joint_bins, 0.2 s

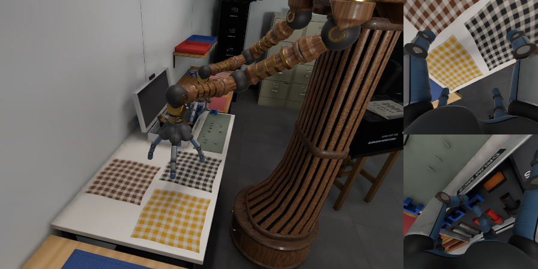R joints 63 50 -105 106 40 -85 58, 612 -244 903, 15 -4 -99, 97 -16 16, 22, tips 0 -22 179, 146 0 158, 0 19 179, -146 0 158. L joints -35 52 82 95 -53 -99 36, 670 385 1000, 0 0 -100, 0 -100 0, 195, tips 0 110 179, 110 0 179, 0 -110 179, -110 0 179. Torso joints 535. Base. Camera 577 1213 1640, -1 -85 -53, -100 -3 6

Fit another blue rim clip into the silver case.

128 129 129 129 129 126 128 32 128 129 128 128 128 128 128 128 128 128 128 128 128 128 128 128 128 128 128 255 128 128 128 128 128 128 128 128 128 128 128 128 128 128 128 128
